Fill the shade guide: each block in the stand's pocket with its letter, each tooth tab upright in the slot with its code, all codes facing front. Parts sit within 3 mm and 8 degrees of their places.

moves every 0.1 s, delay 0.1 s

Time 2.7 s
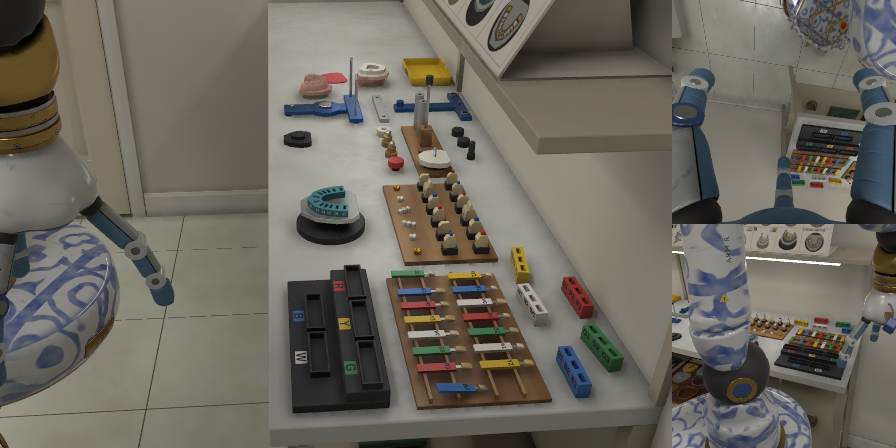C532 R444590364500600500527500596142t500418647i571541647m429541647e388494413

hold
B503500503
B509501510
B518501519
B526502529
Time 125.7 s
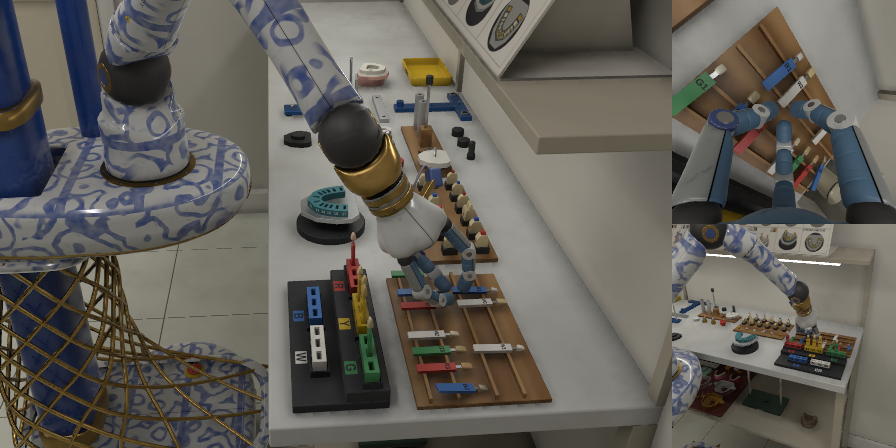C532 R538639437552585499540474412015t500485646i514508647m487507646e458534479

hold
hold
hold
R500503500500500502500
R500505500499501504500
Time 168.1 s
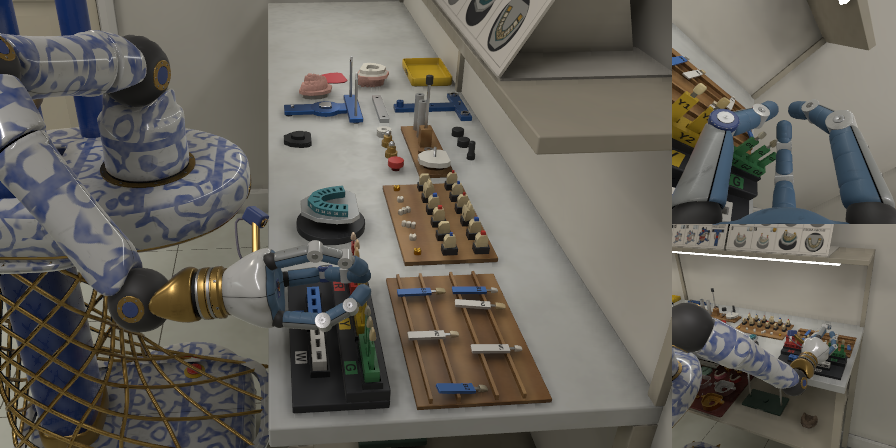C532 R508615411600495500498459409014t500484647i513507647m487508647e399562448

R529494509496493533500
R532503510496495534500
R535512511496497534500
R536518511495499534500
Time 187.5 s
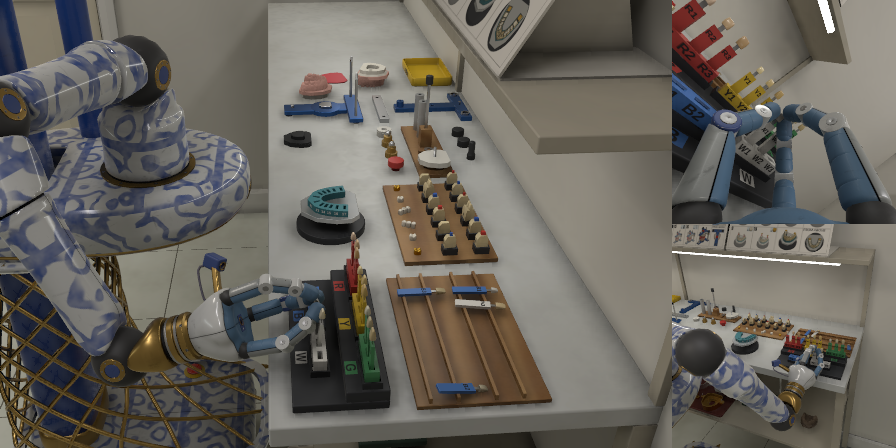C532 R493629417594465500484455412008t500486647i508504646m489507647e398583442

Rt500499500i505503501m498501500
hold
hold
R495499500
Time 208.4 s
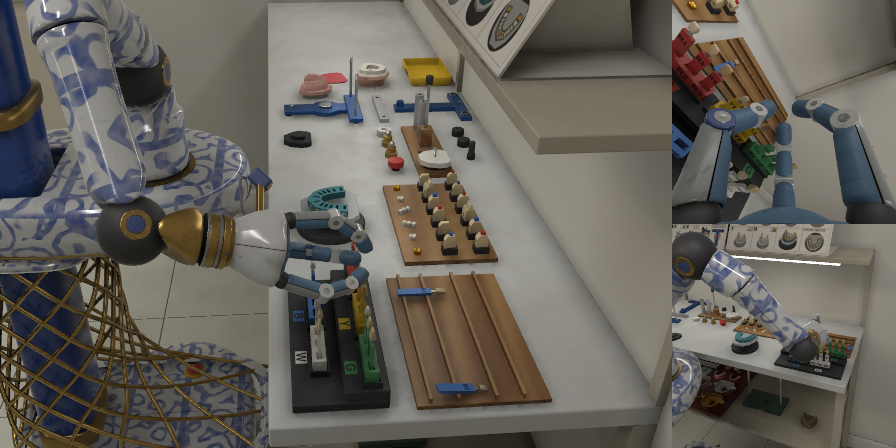C532 R511616417590539522539454420020t500482647i516509647m484509646e429541459

R544517470490499533500
R541527472491501532500
R535535475492502530500
R527538479493502525500
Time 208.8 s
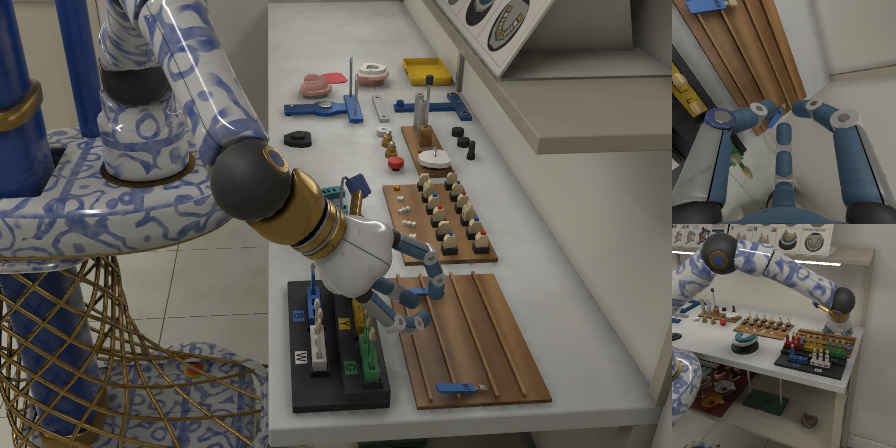C532 R528624404562577517560468427020t500482647i516509647m484509646e454552459

R518534485494502519500
R510527490495502513500
R504516495497501507500
hold
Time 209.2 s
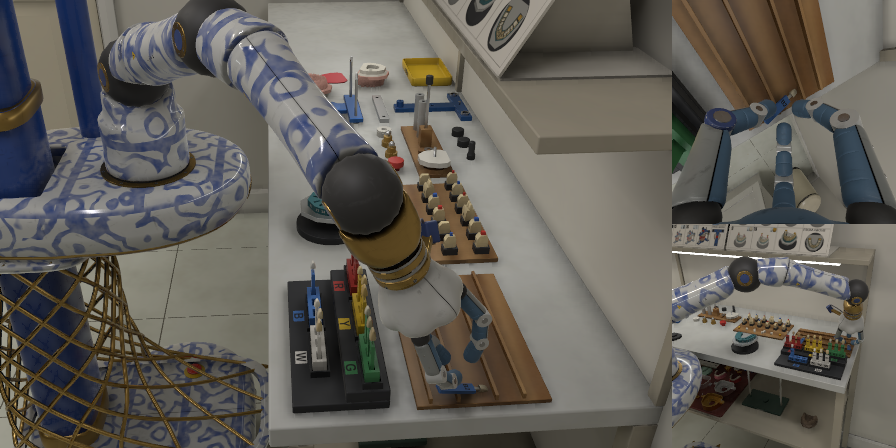C532 R534637398541591510565479427020t500482647i516509647m484509646e465565458

hold
hold
R500506500500501502500
R501511500499501504500
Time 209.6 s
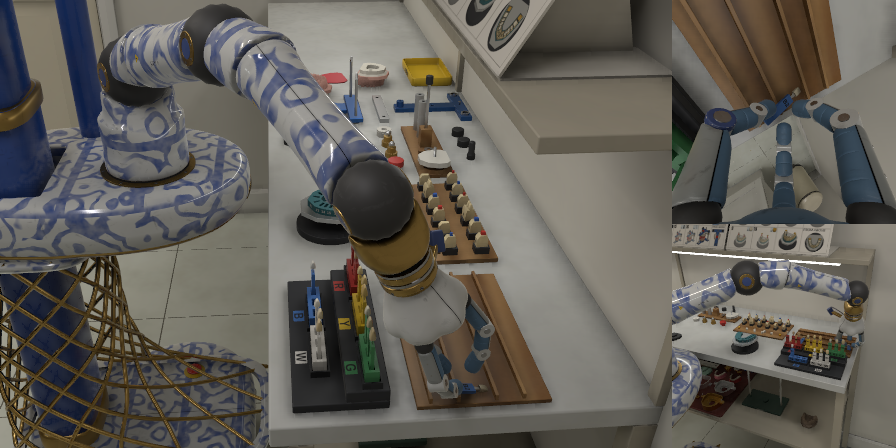C532 R534638398540591510565479427020t500482647i516509647m484509646e466566458

R501512500
R500510500500500501500
R500505500
hold
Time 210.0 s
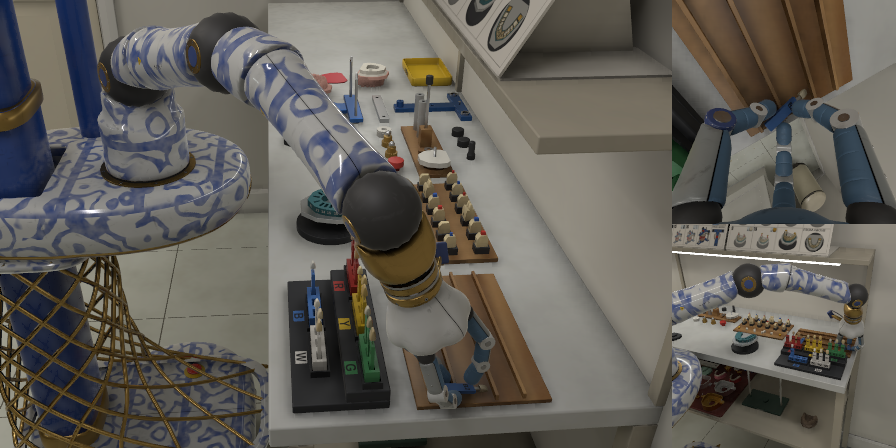C532 R534643398537592509565481427020t500482647i516509647m484509646e467569458

hold
Rt500503500i498499500m502499500
Rt500506500i496497500m504498500
hold
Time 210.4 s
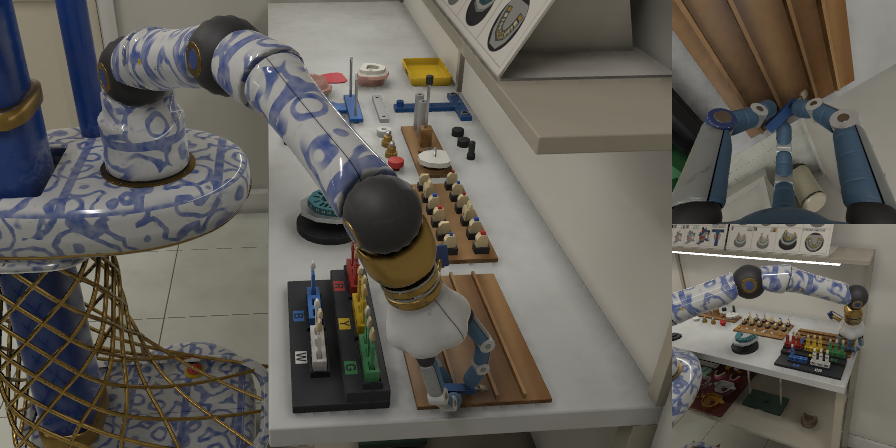C532 R535643398537592509565481427016t500485647i514508647m486508647e467569458

Rt500502500i498499500
Rt500502498i498499498m503498498
hold
Rt500504499i497498499m504497498
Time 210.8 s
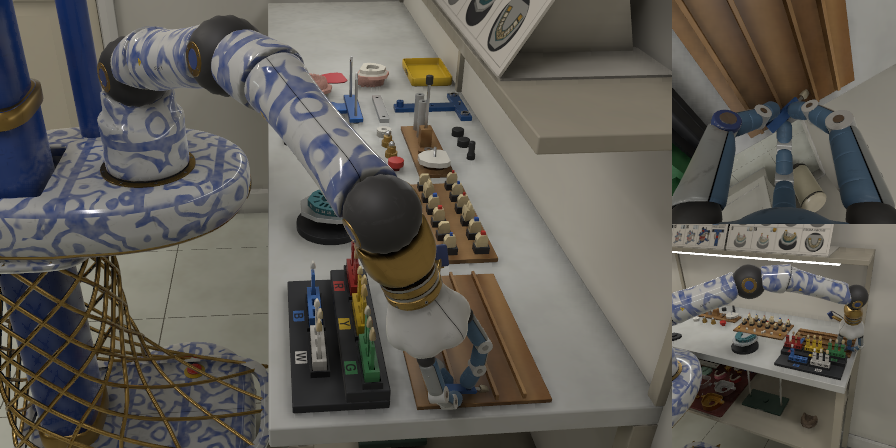C532 R535643398537592509565481427012t500486646i511506645m487508646e467569458

hold
hold
hold
hold
R500494500t500503498i499499499m504496498
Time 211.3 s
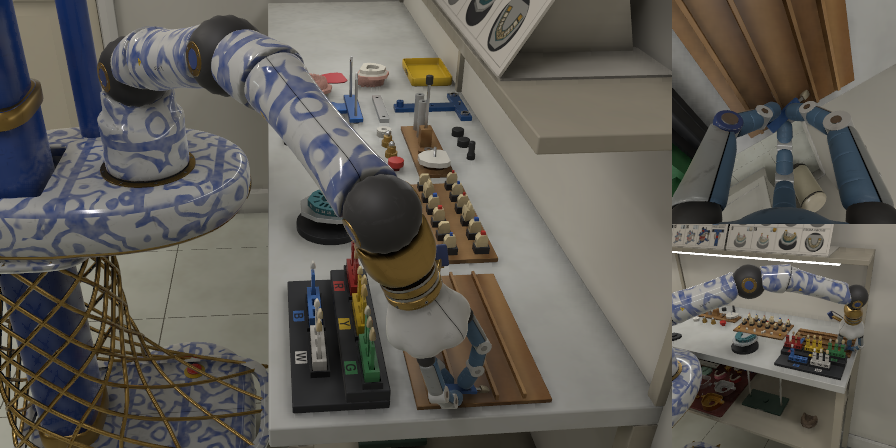C532 R535642398537592509565481427010t500487647i509505645m487508646e467569458

R500488500500501500500
R498489501500503500500
R495494501500505500500i499500500
R493498501500508500500
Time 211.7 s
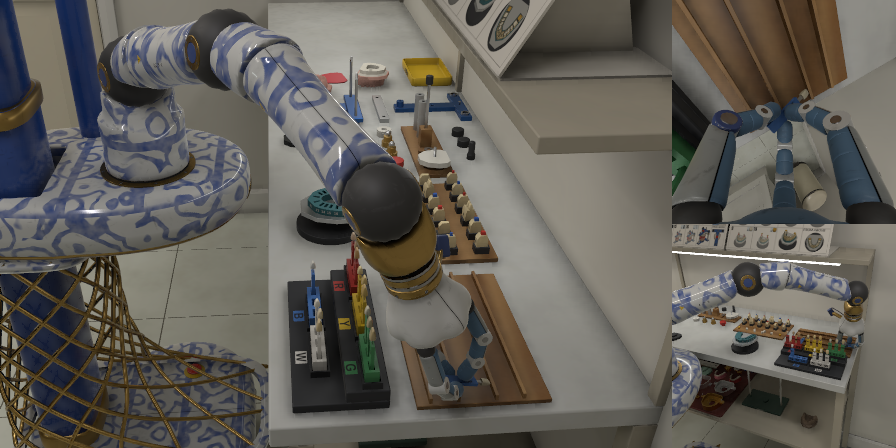C532 R534639398537592508563481425009t500487647i509505645m488508646e467565460

R493499501500509500500
R494503502500507501500
R496507501500505501500
R498509500
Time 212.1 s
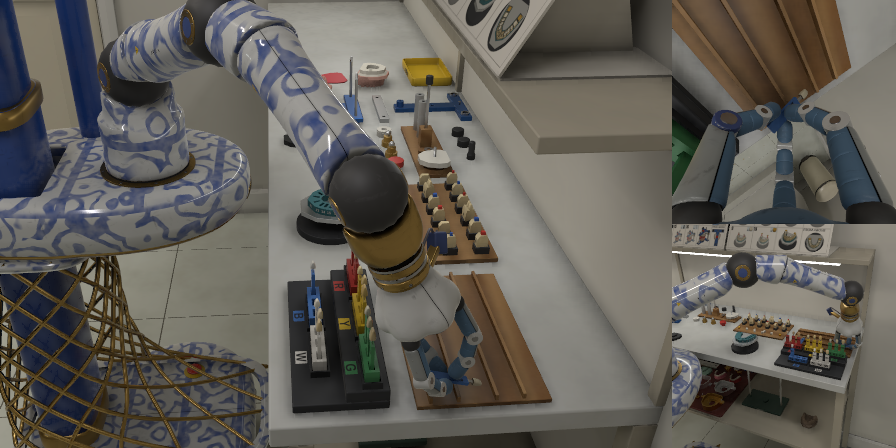C532 R531640398537593504555482418009t500487647i508505645m488508646e466560462

R499509500
R499506500
hold
hold
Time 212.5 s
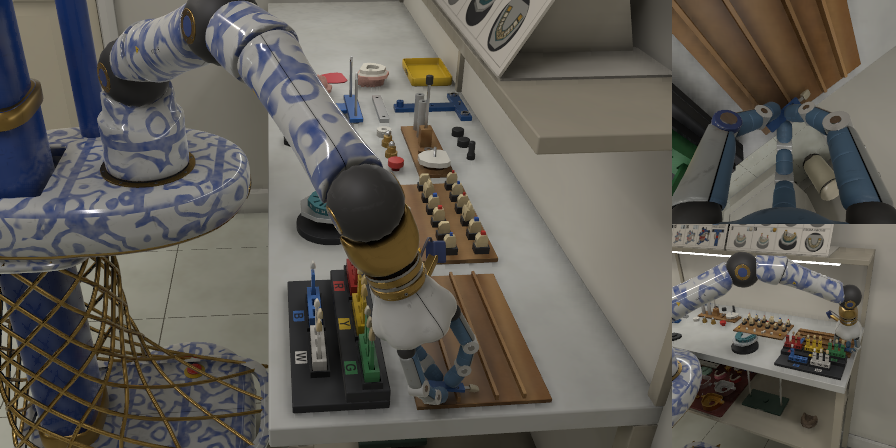C532 R531642398538593504553481418009t500487647i508505644m487508647e466560461

hold
R500502500t500503499m504497498
R500503500t500501500m501499500
R500502500t500499500i501500500m499500500
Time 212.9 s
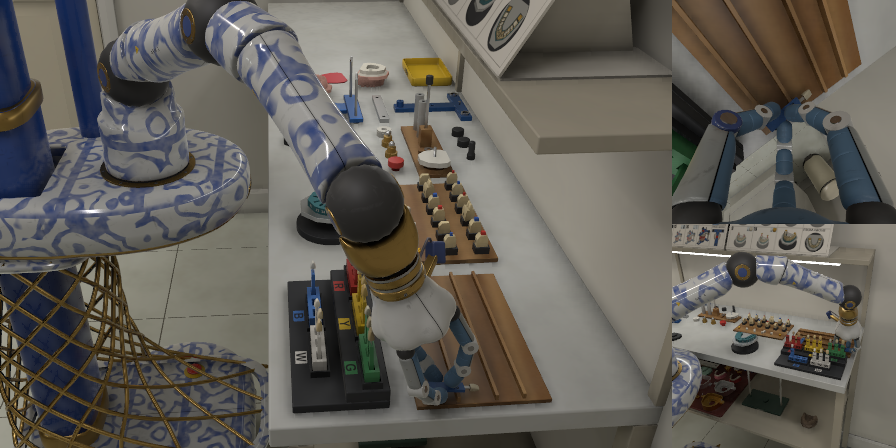C532 R531642398538593504553481417009t500487647i508505644m487508647e466560461

Rt500499500i502501500m499501500
Rt500498499m498501499
Rt500497500i503502501m497501500
Rt500497500i504502501m497501500
Rt500497500m497501500
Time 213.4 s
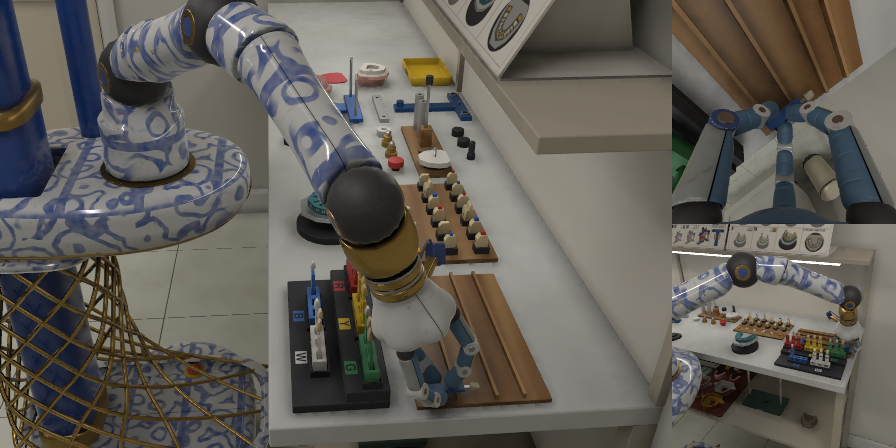C532 R531643398537593504553482418013t500485646i510506644m485510646e466560461

R500500500
R500498500t500500501i502501502m501498500
R501491500t500501500i500500501m503497499
R504484500500502499500t500504498i497498498m506496497
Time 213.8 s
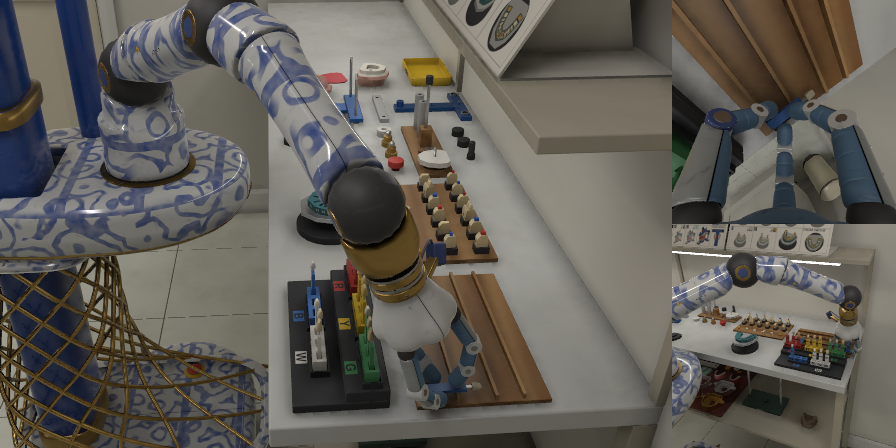C532 R531642398537593504554482418017t500484647i513507646m484510646e466560462

R514483501500505496500t500505498i496498498m505497498
R524487502500507494500i496498498m505497498
R524499503500507494500t500497501i503502502m497502502
R518509502500506495500t500500501i499500500m501500500
